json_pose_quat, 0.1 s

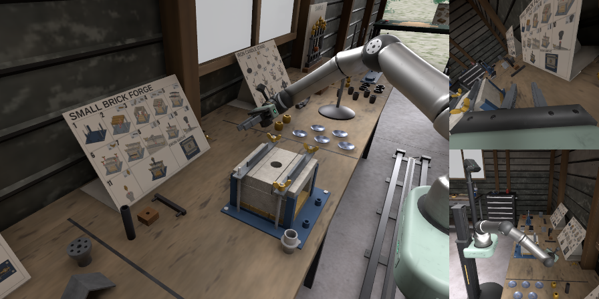R 651 -119 117, 31 93 -22, 80 -38 -46, 30. Base. Camera 243 661 556, 45 -73 -52, -85 -53 0
{"arm": {"position": [0.651, -0.119, 0.117], "rotation": [0.477, -0.725, -0.289, -0.405], "gripper": 0.030}, "base": [0.000, 0.000, 0.000]}

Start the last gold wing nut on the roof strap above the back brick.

{"arm": {"position": [0.690, -0.131, 0.104], "rotation": [0.427, -0.795, -0.202, -0.381]}}
